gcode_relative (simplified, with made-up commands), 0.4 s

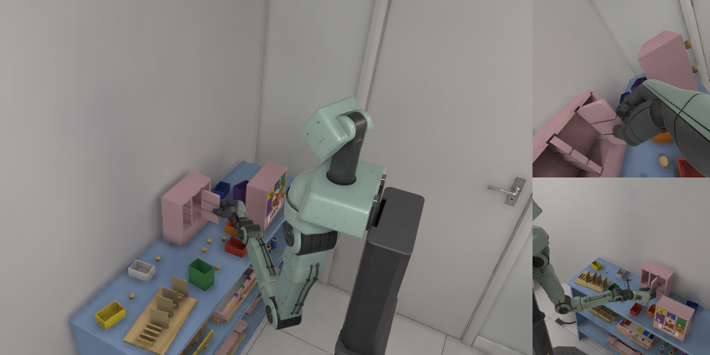R 566 -456 139, 93 -9 -36, -10 -100 0, 6, tips 19 42 148, 30 67 150, 8 68 150, -14 51 67. Base. Camera -113 918 1375, 27 -77 -57, -92 -38 8

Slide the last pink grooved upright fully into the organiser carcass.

G91 G1 X8.5 Y-0.6 Z-0.3 A0.0 B0.2 C-0.4 S0.0
